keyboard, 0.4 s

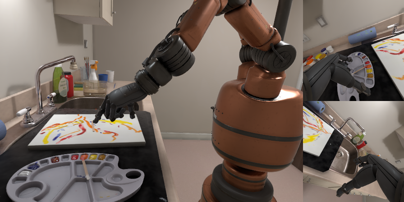R 63 55 964, 0 100 0, -96 0 28, 81, tips 13 -10 103, 18 89 104, 3 90 105, -11 90 102. L -83 180 471, -22 91 35, 86 1 51, 60, tips 13 10 103, 13 -89 104, 6 -37 62, -8 -34 56. Camera 334, 2 26 96, 100 -6 0

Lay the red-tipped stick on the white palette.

esc
